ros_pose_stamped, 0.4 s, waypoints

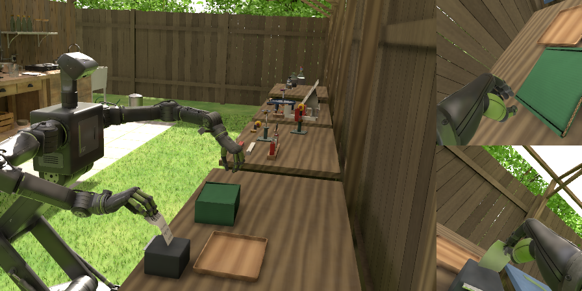R 529 -405 975, 88 2 -48, 48 1 88, 0, tips 15 40 123, 21 49 125, 5 53 124, -12 49 121, -27 48 109. L 665 161 956, 6 -1 -100, -91 41 -6, 22, tips 15 -28 124, 21 -65 126, 4 -66 125, -12 -66 121, -27 -68 110. Base. Camera 962 -1571 1514, -19 95 -25, 98 21 5
right_pose: {position: {x: 0.5290, y: -0.4055, z: 0.9747}, orientation: {x: 0.602, y: 0.614, z: 0.365, w: 0.357}}
right_gripper: {position: 0.0000}
right_thumb: {thumb_x: 0.0149, thumb_y: 0.0395, thumb_z: 0.1232}
right_index: {index_x: 0.0205, index_y: 0.0493, index_z: 0.1253}
right_middle: {middle_x: 0.0046, middle_y: 0.0528, middle_z: 0.1244}
right_ring: {ring_x: -0.0122, ring_y: 0.0488, ring_z: 0.1209}
right_little: {little_x: -0.0272, little_y: 0.0479, little_z: 0.1089}
left_pose: {position: {x: 0.6648, y: 0.1605, z: 0.9560}, orientation: {x: -0.544, y: 0.838, z: -0.022, w: 0.024}}
left_gripper: {position: 0.0220}
left_thumb: {thumb_x: 0.0148, thumb_y: -0.0283, thumb_z: 0.1244}
left_index: {index_x: 0.0212, index_y: -0.0648, index_z: 0.1257}
left_middle: {middle_x: 0.0042, middle_y: -0.0659, middle_z: 0.1250}
left_ring: {ring_x: -0.0122, ring_y: -0.0655, ring_z: 0.1211}
left_little: {little_x: -0.0273, little_y: -0.0679, little_z: 0.1096}
base: {forward: 0.0000, left: 0.0000, turn_left: 0.000}

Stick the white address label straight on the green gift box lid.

right_pose: {position: {x: 0.5451, y: -0.3303, z: 1.0035}, orientation: {x: 0.591, y: 0.606, z: 0.383, w: 0.371}}
right_gripper: {position: 0.0003}
right_thumb: {thumb_x: 0.0162, thumb_y: 0.0496, thumb_z: 0.1194}
right_index: {index_x: 0.0197, index_y: 0.0414, index_z: 0.1224}
right_middle: {middle_x: 0.0047, middle_y: 0.0507, middle_z: 0.1234}
right_ring: {ring_x: -0.0123, ring_y: 0.0493, ring_z: 0.1211}
right_little: {little_x: -0.0274, little_y: 0.0479, little_z: 0.1089}
left_pose: {position: {x: 0.6649, y: 0.1611, z: 0.9558}, orientation: {x: -0.545, y: 0.838, z: -0.027, w: 0.024}}
left_gripper: {position: 0.0218}
left_thumb: {thumb_x: 0.0146, thumb_y: -0.0285, thumb_z: 0.1246}
left_index: {index_x: 0.0213, index_y: -0.0653, index_z: 0.1256}
left_middle: {middle_x: 0.0041, middle_y: -0.0654, middle_z: 0.1246}
left_ring: {ring_x: -0.0122, ring_y: -0.0654, ring_z: 0.1211}
left_little: {little_x: -0.0270, little_y: -0.0679, little_z: 0.1095}
base: {forward: 0.0003, left: -0.0004, turn_left: 0.000}
